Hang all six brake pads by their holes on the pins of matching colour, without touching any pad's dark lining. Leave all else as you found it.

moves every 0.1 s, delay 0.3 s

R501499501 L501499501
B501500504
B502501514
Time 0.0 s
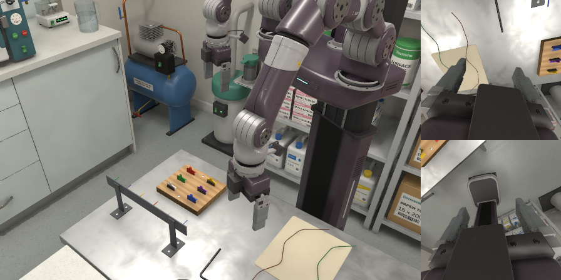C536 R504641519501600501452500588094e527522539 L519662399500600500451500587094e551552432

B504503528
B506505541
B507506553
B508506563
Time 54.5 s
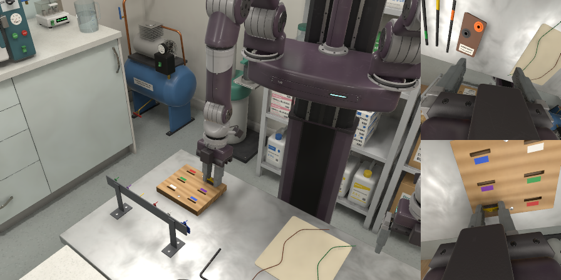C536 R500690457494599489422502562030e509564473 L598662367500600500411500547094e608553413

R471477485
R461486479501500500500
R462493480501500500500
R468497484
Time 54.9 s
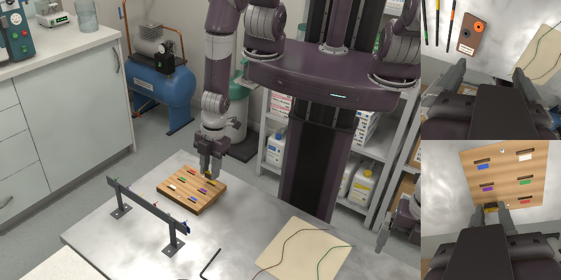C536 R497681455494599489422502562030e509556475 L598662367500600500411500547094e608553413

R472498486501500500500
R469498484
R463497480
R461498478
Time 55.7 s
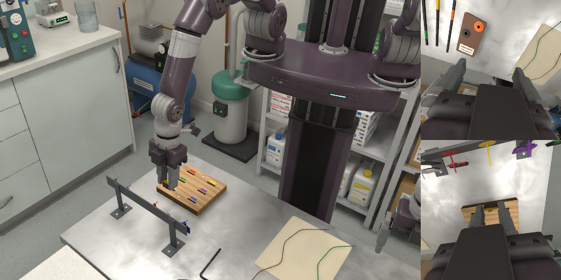C536 R467677438494600492422501562030e496562473 L598662367500600500411500547094e608553413

R492499492
R496499496499500500500
hold
R500499500
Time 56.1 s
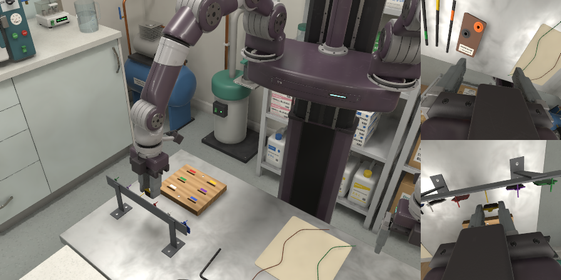C536 R458677431494600493422500562030e492568470 L598662367500600500411500547094e608553413

hold
hold
hold
hold
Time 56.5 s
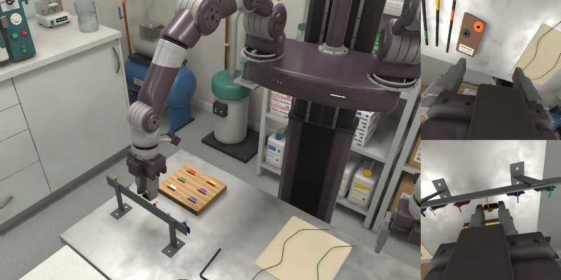C536 R457677429494600493422500562030e492569470 L598662367500600500411500547094e608553413

hold
R501499500
R501499499
R499499498
R498499497
R498500497
R498500498
hold
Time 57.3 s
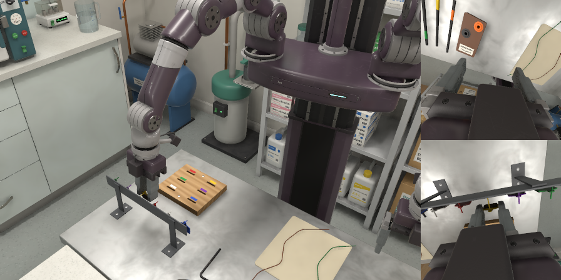C536 R456677429494600493422500562030e492570469 L598662367500600500411500547094e608553413

hold
hold
R499499498
R498499496
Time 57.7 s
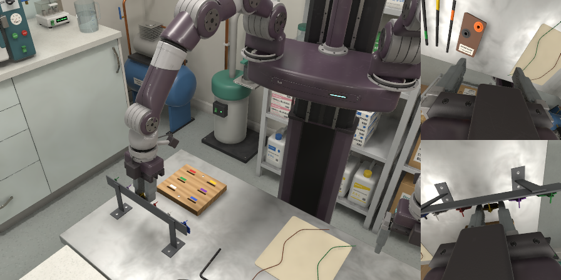C536 R455677427494600493422500562030e491571469 L598662367500600500411500547094e608553413

R497500496
R498500497500500500511
R499499499
hold
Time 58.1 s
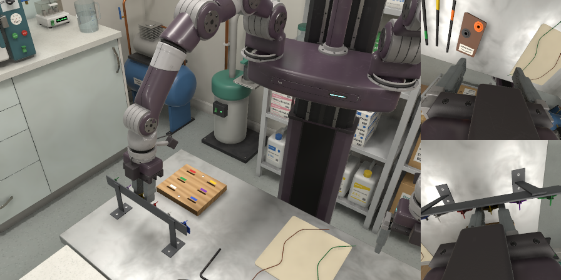C536 R455677426494600493422500562030e491571468 L598662367500600500411500547094e608553413

hold
hold
hold
R504499505
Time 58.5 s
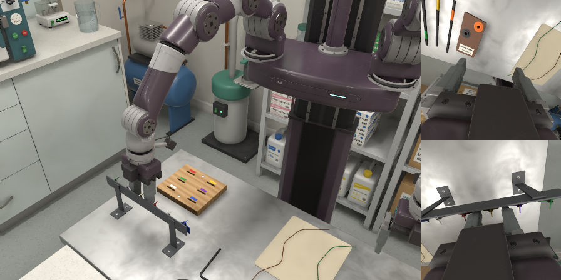C536 R454677425494600493422500562041e491572468 L598662367500600500411500547094e608553413

R508498511
R513496517
R517494521499500501540
R522488524498500502540
R525481526497500503540
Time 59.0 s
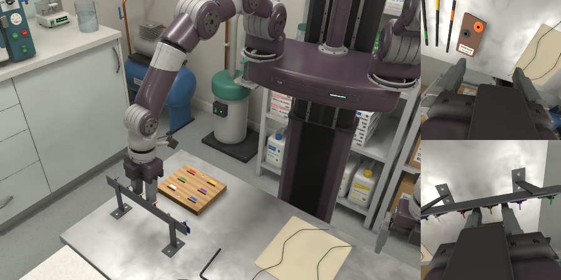C536 R455677427494600493422500562041e491571469 L598662367500600500411500547094e608553413

R526476524496500503513
R525475522496500503500
R521478519497500503500
R517481516498500502500
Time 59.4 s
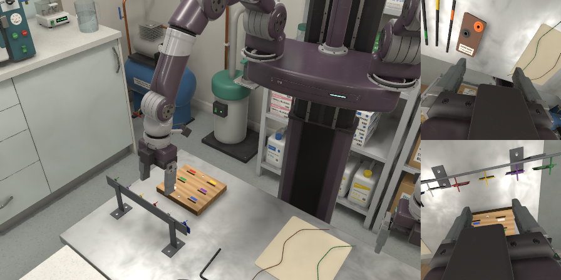C536 R464673437491599489422500562081e496559474 L598662367500600500411500547094e608553413

R512486511
R507491508
R504495505
hold
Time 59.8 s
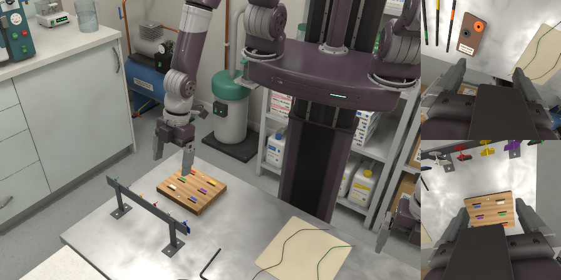C536 R473664445486598484422499562094e503547481 L598662368500600500411500546094e608553413

hold
hold
hold
hold
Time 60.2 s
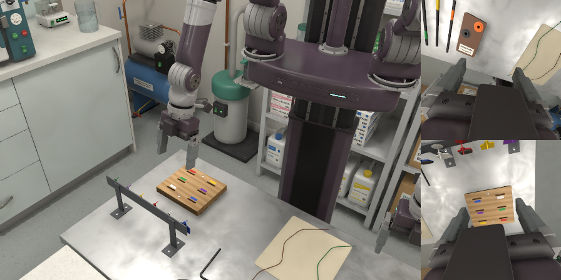C536 R475661447487598484422499562094e505545483 L598662367500600500411500547094e608553413

hold
hold
hold
hold
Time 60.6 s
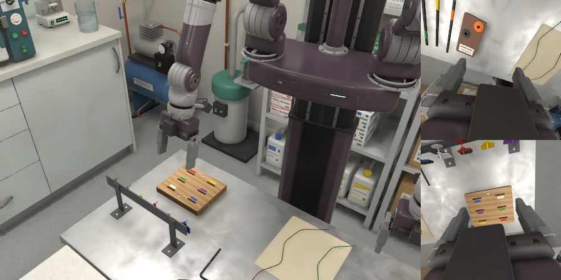C536 R475661447487598484422499562094e505545483 L598662367500600500411500547094e608553413

hold
hold
hold
hold
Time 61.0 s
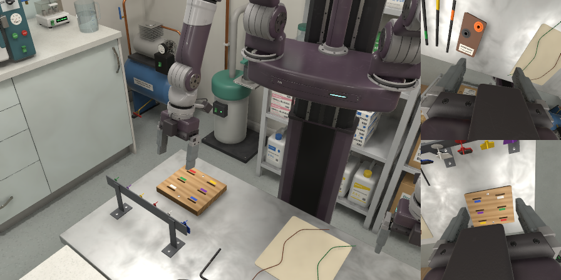C536 R475661447487598484422499562094e505545483 L598662367500600500411500547094e608553413

done
